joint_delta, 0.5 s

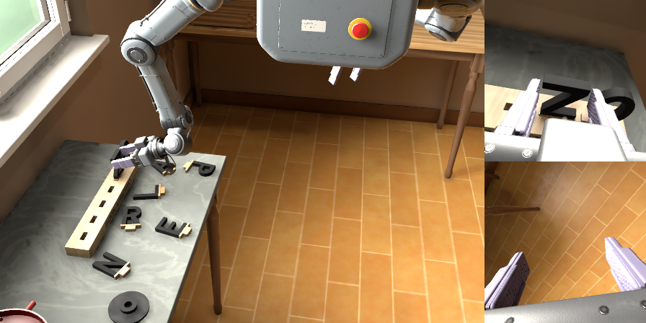R joints 52 13 -63 57 -71 -25 -109, 534 -38 1028, 0 27 -96, 71 -68 -19, 94. L joints 14 53 -90 69 -50 -84 -142, 120 626 908, 0 93 -36, 100 0 2, 61. Torso joints 697. Base. Camera -1203 -28 1961, 78 16 -60, 19 -98 -1

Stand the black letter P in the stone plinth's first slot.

R500500500500500500500500 L383487732557469416602509
